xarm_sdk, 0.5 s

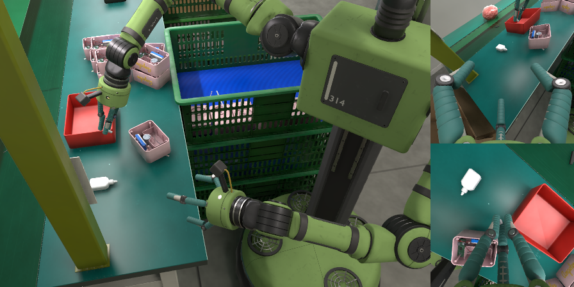R 369 -582 103, 38 -15 -91, 35 -89 29, 10. L 444 -243 131, 6 -94 -34, -98 -13 17, 102. Camera 829 108 867, -56 -39 -73, -56 83 0
right.set_servo_cartesian([368.5, -582.5, 102.7, 162.5, -16.8, 26.6])
right.set_gripper_position(86)
left.set_servo_cartesian([444.1, -242.6, 130.9, 153.8, -67.5, -58.1])
left.set_gripper_position(850)

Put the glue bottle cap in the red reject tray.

right.set_servo_cartesian([334.1, -688.4, 105.9, 148.3, -1.6, 37.5])
right.set_gripper_position(71)
left.set_servo_cartesian([444.3, -242.5, 130.9, 153.8, -67.6, -58.1])
